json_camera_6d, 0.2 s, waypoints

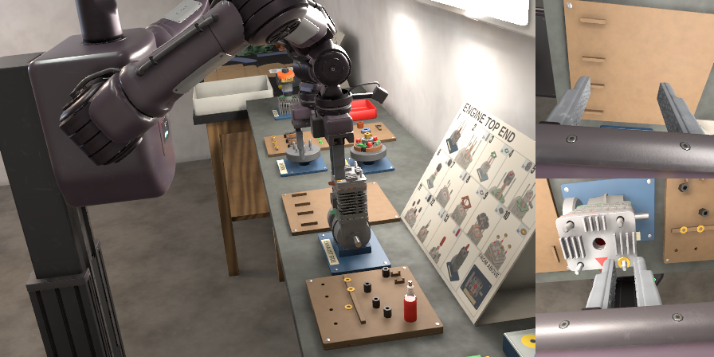R 137 -15 1180, 10 92 37, 9 36 -93, 18. L 122 -63 1456, 11 92 37, 99 -13 4, 69. Base. Camera 630, -11 -92 -38
{"right": {"position": [0.137, -0.015, 1.180], "rotation": [0.991, -0.130, 0.043, 0.088, 0.364, -0.927], "gripper": 0.018}, "left": {"position": [0.122, -0.063, 1.456], "rotation": [-0.089, -0.365, 0.927, 0.990, -0.133, 0.043], "gripper": 0.069}, "base": [0.000, 0.000, 0.000]}

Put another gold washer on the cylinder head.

{"right": {"position": [0.134, -0.031, 1.166], "rotation": [0.991, -0.129, 0.044, 0.088, 0.363, -0.928], "gripper": 0.021}, "left": {"position": [0.122, -0.063, 1.456], "rotation": [-0.088, -0.366, 0.926, 0.990, -0.132, 0.041], "gripper": 0.069}, "base": [0.000, 0.000, 0.000]}
